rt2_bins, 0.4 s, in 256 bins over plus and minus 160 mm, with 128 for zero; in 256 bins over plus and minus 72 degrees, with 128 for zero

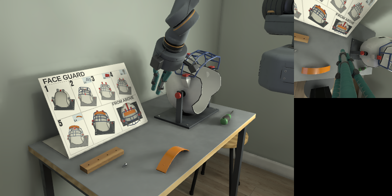R 521 78 223, 49 -27 -83, 72 -41 56, 11. Camera -15 760 472, 62 -72 -31, -76 -65 0

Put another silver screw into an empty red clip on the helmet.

0 140 36 154 149 105 82 240
